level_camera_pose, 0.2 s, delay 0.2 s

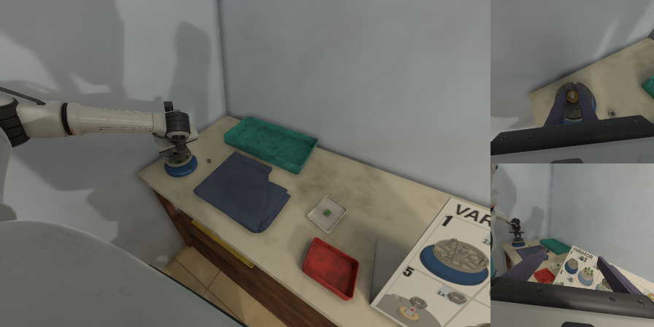R 401 180 -124, -11 13 99, 99 -2 11, 128. L -278 431 532, -39 74 54, 81 0 58, 28. Base. Head 26 44. Camera 529, 0 69 72, 100 0 0
R600545219489513599599498511128 L431608383461574554581500558028 B500500500 E500500

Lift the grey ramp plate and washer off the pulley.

L435597390461574554581500558018
